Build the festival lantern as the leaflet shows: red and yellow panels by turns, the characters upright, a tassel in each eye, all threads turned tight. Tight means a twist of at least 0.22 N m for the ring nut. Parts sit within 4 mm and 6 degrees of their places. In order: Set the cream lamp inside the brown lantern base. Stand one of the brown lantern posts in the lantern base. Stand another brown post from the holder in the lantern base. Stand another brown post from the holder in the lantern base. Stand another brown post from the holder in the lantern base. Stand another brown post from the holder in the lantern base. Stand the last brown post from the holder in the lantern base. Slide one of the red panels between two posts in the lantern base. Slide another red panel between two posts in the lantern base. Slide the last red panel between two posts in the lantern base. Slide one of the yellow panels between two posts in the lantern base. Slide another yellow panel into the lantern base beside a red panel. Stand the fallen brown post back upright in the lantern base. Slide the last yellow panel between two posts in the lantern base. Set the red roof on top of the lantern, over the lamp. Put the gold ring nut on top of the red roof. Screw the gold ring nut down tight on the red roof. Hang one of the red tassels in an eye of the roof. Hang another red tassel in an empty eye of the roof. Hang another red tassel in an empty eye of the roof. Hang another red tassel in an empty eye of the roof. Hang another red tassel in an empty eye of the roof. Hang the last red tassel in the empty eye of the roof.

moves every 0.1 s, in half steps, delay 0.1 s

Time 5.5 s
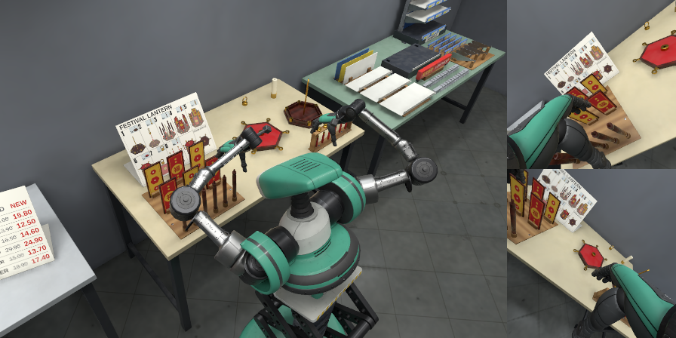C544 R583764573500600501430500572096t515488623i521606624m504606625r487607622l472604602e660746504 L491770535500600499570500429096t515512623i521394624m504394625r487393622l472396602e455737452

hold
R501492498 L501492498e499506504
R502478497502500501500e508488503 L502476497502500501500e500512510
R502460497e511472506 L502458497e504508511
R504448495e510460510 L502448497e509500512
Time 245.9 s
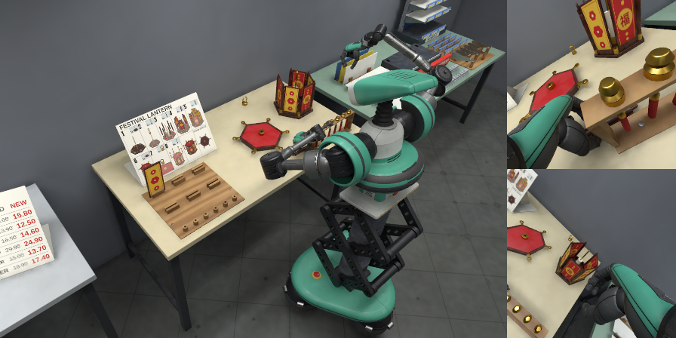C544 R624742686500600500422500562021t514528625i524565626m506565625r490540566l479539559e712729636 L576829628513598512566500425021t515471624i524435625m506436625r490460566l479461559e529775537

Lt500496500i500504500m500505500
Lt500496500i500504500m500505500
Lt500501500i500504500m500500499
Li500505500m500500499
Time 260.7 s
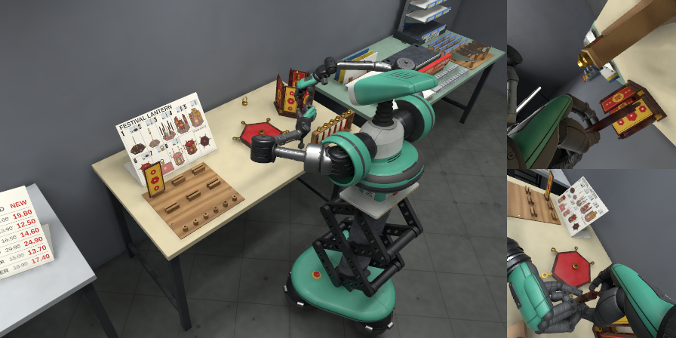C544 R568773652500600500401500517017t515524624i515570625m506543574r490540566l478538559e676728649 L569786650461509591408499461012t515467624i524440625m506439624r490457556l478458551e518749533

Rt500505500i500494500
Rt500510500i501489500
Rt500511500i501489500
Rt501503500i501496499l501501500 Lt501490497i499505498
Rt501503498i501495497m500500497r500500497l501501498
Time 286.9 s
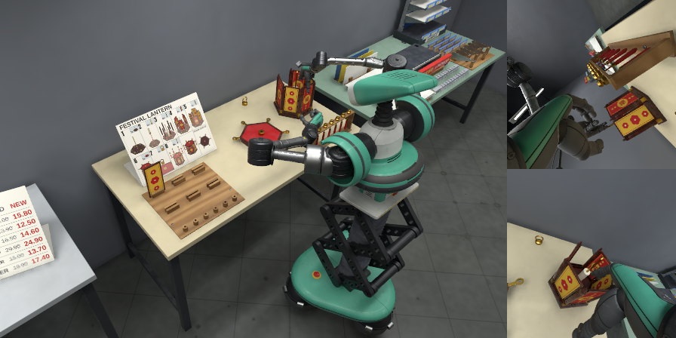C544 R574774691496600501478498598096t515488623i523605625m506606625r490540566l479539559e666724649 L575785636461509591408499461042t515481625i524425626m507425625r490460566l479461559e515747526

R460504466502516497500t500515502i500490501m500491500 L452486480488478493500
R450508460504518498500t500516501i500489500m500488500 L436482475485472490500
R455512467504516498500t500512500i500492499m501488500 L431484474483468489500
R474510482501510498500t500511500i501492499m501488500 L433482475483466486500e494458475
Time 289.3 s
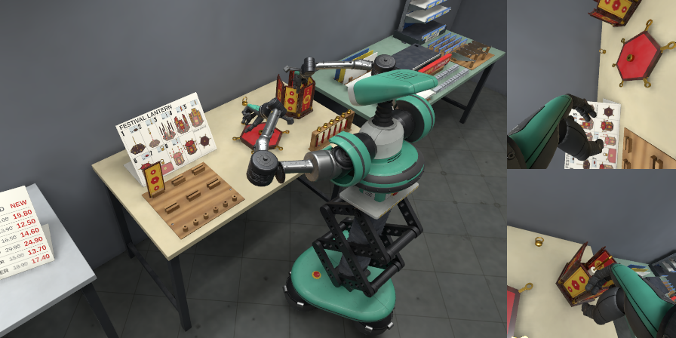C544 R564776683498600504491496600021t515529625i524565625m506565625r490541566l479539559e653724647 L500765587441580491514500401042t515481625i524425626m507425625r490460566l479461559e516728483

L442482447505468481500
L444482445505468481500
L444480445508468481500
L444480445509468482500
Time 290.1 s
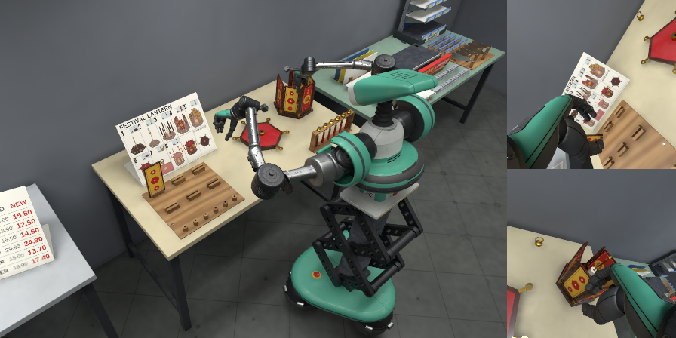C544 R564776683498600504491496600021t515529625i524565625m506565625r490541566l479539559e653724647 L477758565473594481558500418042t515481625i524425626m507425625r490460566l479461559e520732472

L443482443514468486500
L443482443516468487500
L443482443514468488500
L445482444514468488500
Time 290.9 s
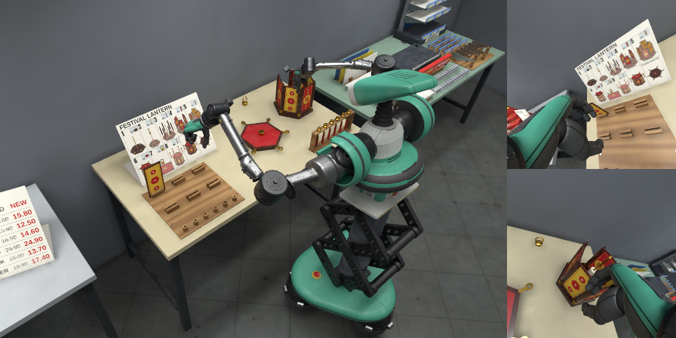C544 R564776683498600504491496600021t515529625i524565625m506565625r490541566l479539559e653724647 L455751543498600495587500451042t515481625i524425626m507425625r490460566l479461559e523734467

L492496491
hold
hold
hold
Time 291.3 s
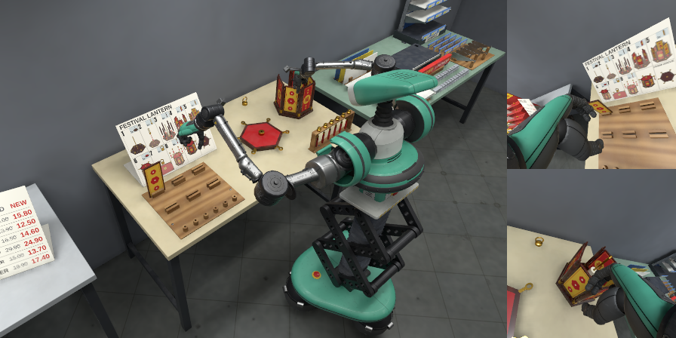C544 R564776683498600504491496600021t515529625i524565625m506565625r490541566l479539559e653724647 L451750539500600500591500460042t515481625i524425626m507425625r490460566l479461559e523734467

L500500500
B501501503
B505506510
B511512521
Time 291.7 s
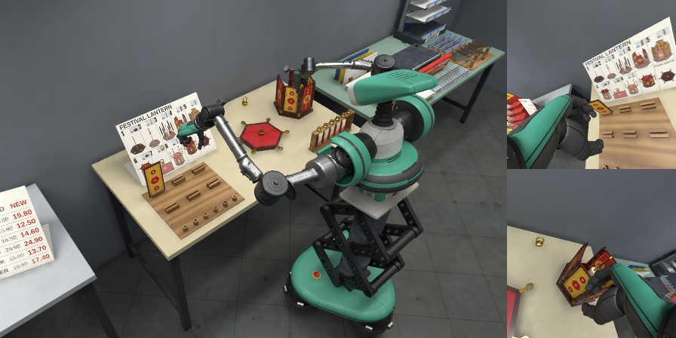C544 R563776683498600504491496599021t515529625i524565625m506565625r490541566l479539559e653724647 L450750538500600500592500460042t515481625i524425626m507425625r490460566l479461559e523734467

B516519532
B521525543
B525531553
B529536561
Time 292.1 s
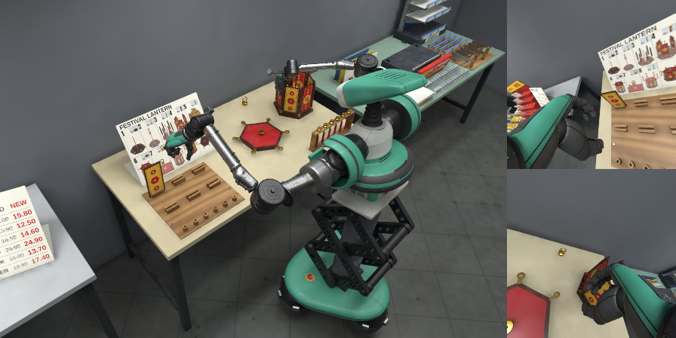C544 R536776675497600503480496598021t515529625i524565625m506565625r490541566l479539559e633724648 L439750519500600499595500470042t515481625i524425626m507425625r490460566l479461559e519734457

B532540567
B534543573
B536546577
B536547579
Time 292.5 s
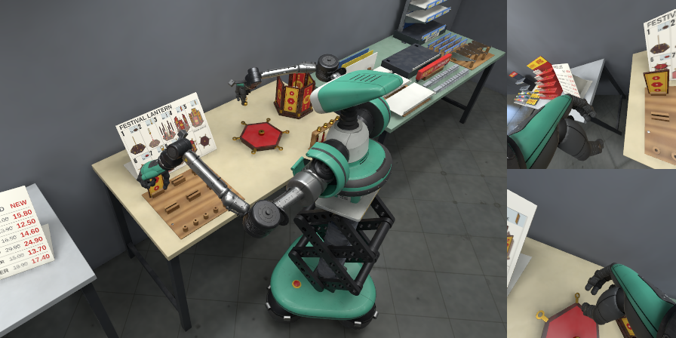C544 R487776650497600503461496592021t515529625i524565625m506565625r490541566l479539559e589724644 L424750478500600499599500490042t515481625i524425626m507425625r490460566l479461559e515734435

B536547579
B536546577
B535544574
B532541569
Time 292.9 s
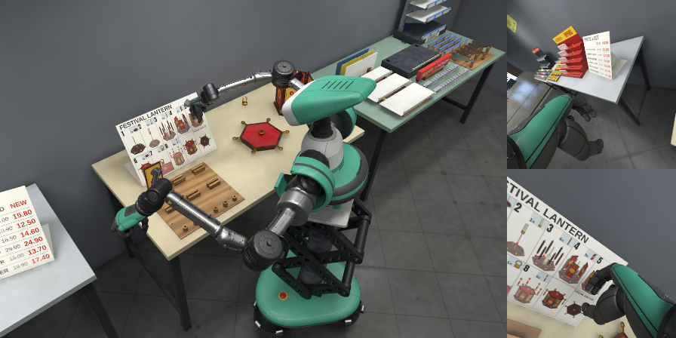C544 R439776610496600502441496580021t515529625i524565625m506565625r490541566l479539559e540724628 L416750428500600500599500513042t515481625i524425626m507425625r490460566l479461559e515734407

B529537563
B526532555
B522527546
B518521536
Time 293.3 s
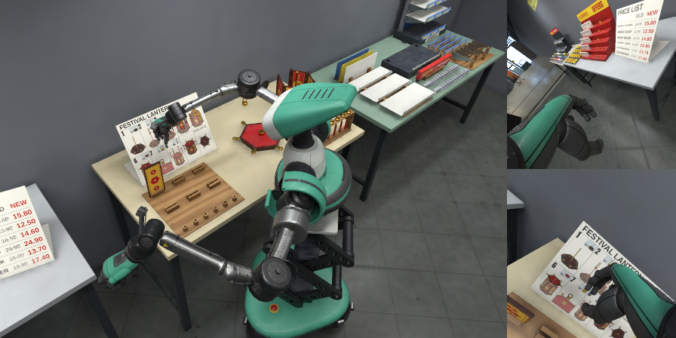C544 R408776573496600502427496569021t515529625i524565625m506565625r490541566l479539559e503724607 L419750389500600500595500530042t515481625i524425626m507425625r490460566l479461559e520734386

B513514525
B507507514
hold
hold
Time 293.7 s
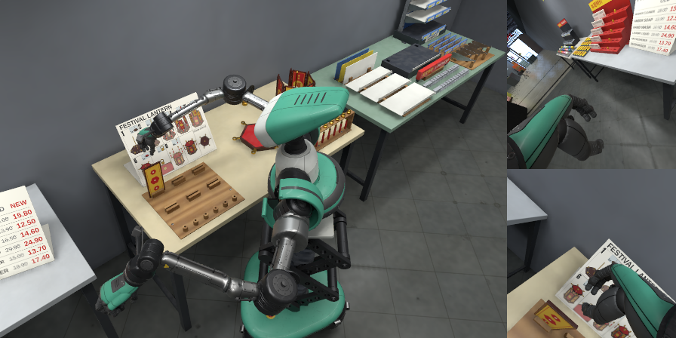C544 R399776558496600501423496564021t515529625i524565625m506565625r490541566l479539559e488724596 L421750375501600500593499536042t515481625i524425626m507425625r490460566l479461559e524734377

hold
hold
hold
hold
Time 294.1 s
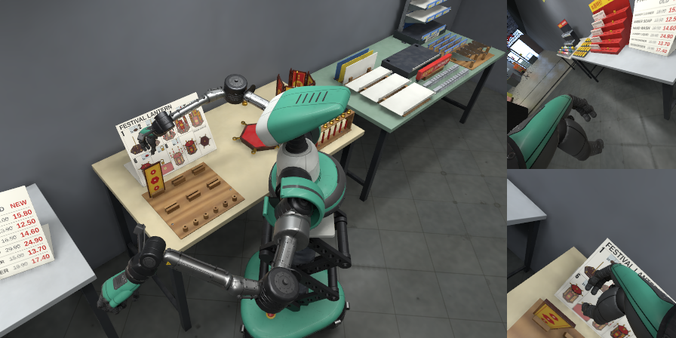C544 R400776559496600501423496564021t515529625i524565625m506565625r490541566l479539559e489724596 L422750376500600500593500536042t515481625i524425626m507425625r490460566l479461559e524734377

hold
hold
hold
hold
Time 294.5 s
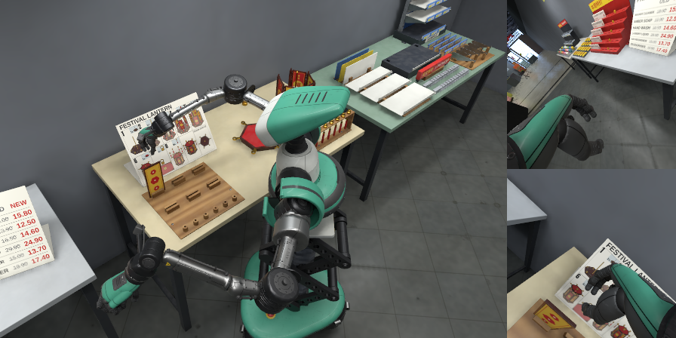C544 R400776559496600501423496564021t515529625i524565625m506565625r490541566l479539559e488724596 L422750376500600500593500536042t515481625i524425626m507425625r490460566l479461559e524734377

R506502469503512500500
R513504441504522501500
R513514439504524501500
R509524456503518500500
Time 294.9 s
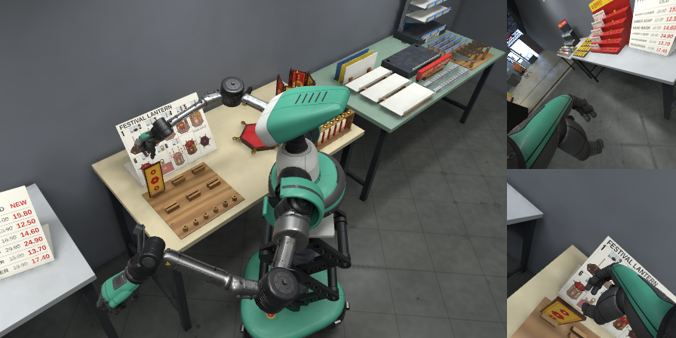C544 R401777551495600503430494571021t515529625i524565625m506565625r490541566l479539559e486724591 L422750376500600500593500536042t515481625i524425626m507425625r490460566l479461559e524734377

R505524478501510498500
R502516494
hold
hold
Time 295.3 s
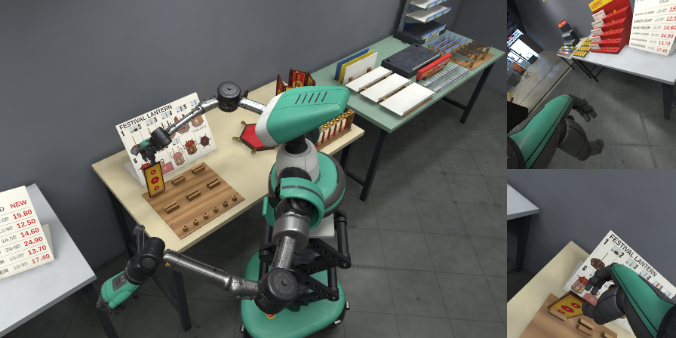C544 R402781547496600504435494576021t515529625i524565625m506565625r490541566l479539559e483726585 L422750376500600500593500536042t515481625i524425626m507425625r490460566l479461559e524734377

hold
hold
hold
R502518501
R502536501e497508498
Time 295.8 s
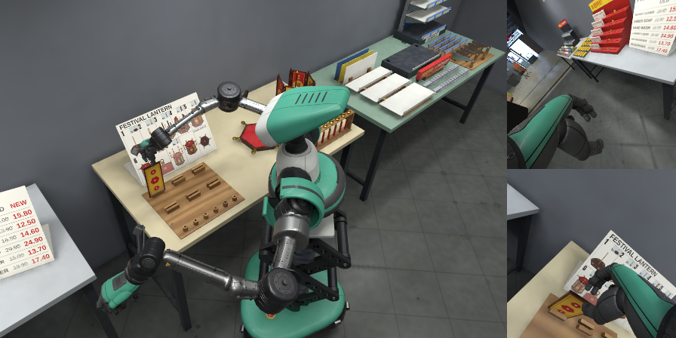C544 R402781547496600504435494575021t515529625i524565625m506565625r490541566l479539559e483726585 L422750376500600500593500536042t515481625i524425626m507425625r490460566l479461559e524734377

R502544501500498500500
R500536500
R502524501
hold
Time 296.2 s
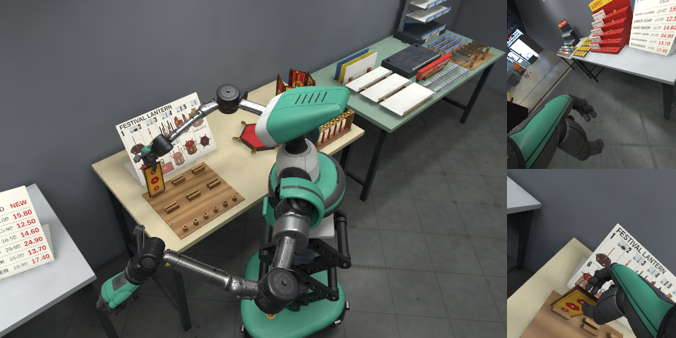C544 R402790547496600504434494575021t515529625i524565625m506565625r490541566l479539559e482729585 L422750376500600500593500536042t515481625i524425626m507425625r490460566l479461559e524734377

hold
Rt500503500i500498500m500497500
Rt500506500i500495500m500495500
Rm500495500
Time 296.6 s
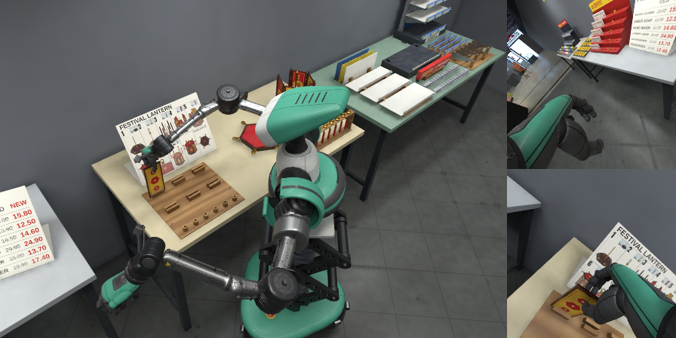C544 R402790547496600504434494575018t515530625i524564625m506563625r490541566l479539559e482730585 L422750376500600500593500536042t515481625i524425626m507425625r490460566l479461559e524734377

Rt500506500i500495500m500495500
Rt500505500i500495500m500495500
Rt500505500i500495500m500495500
Rt500505500i500495500m500494500
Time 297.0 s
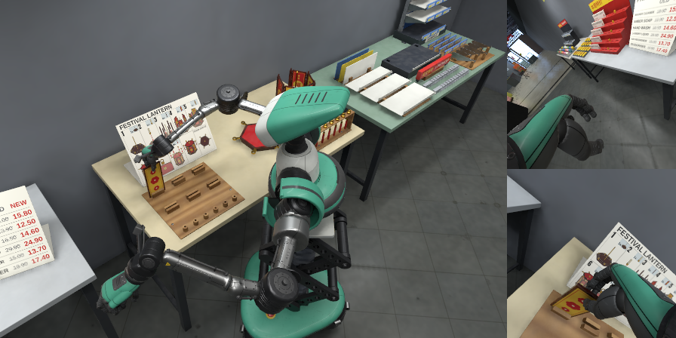C544 R402790547496600504434494575006t515536625i524558625m506557626r490541566l479539559e482730585 L422750376500600500593500536042t515481625i524425626m507425625r490460566l479461559e524734377

Rt500501500i500494500m500499500
Rt500506498i499498499m500498498
R500500500t501511496i498497498m499497497r500500498l500500498
Rt502515494i498496497m499495497r500500497l501500497
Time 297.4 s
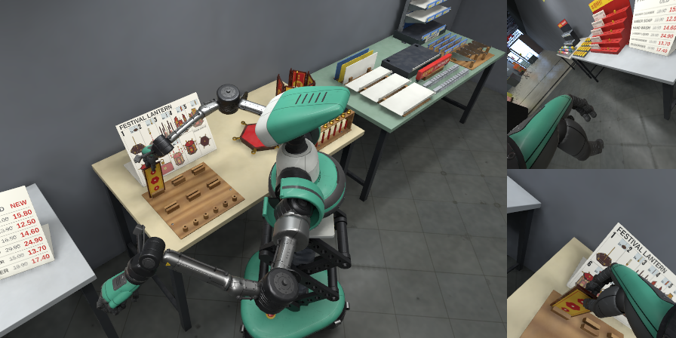C544 R402790547496600504434494575003t515537625i524555626m507555625r490541566l479539559e482729585 L422750376500600500593500536042t515481625i524425626m507425625r490460566l479461559e524734377

Rt502513496r500500497
Rt501511496i499494498m500494498r500500497l501501497
Rr500500497
Rr500500497l500500498
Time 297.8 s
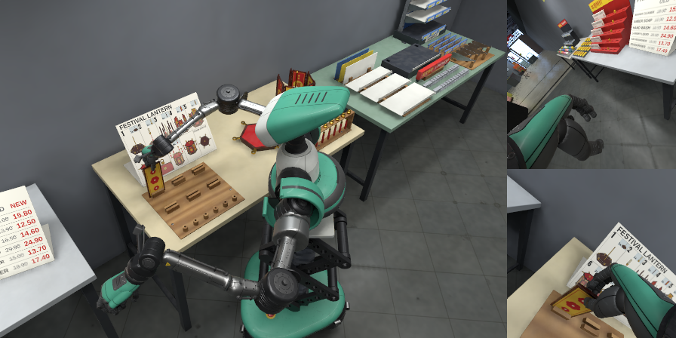C544 R402790547496600504434494575002t515539624i524556625m506556625r490541563l479539556e482730585 L422750376500600500593500536042t515481625i524425626m507425625r490460566l479461559e524734377

R500494500r500500497l500500498
R500472500
R503448502r500501497l500501498
R517442521
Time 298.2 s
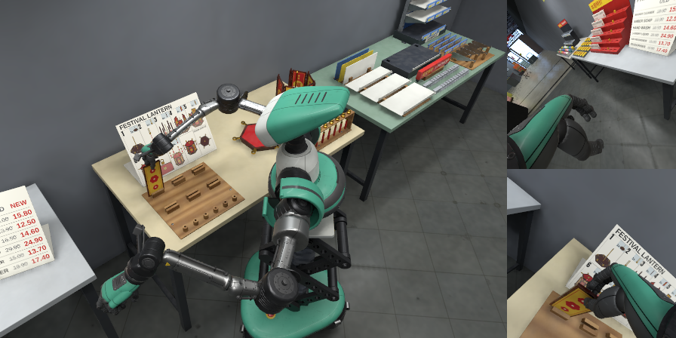C544 R402786547496600504434494575002t515539624i524555625m506555626r490540559l479540553e482729585 L422750376500600500593500536042t515481625i524425626m507425625r490460566l479461559e524734377

R532450540
R547460563r499501499l500501499e539476567
R559466577498500499500e554478580
R564474584
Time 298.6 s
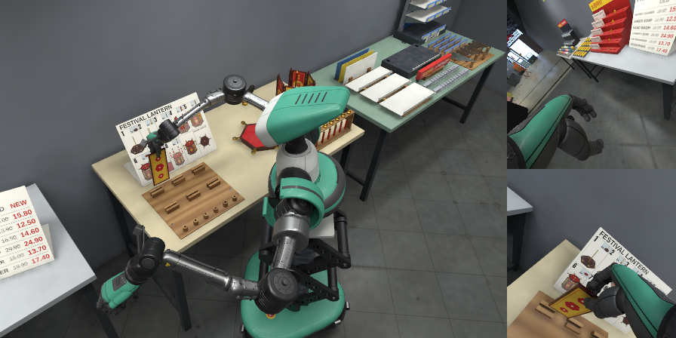C544 R409776557496600504434494575002t515539624i524555625m507555626r490542557l478541552e488724595 L422750376500600500593500536042t515481625i524425626m507425625r490460566l479461559e524734377

R566480585500498497500r500501499
R566486585
R566486585
R567488583498500499500e585508564
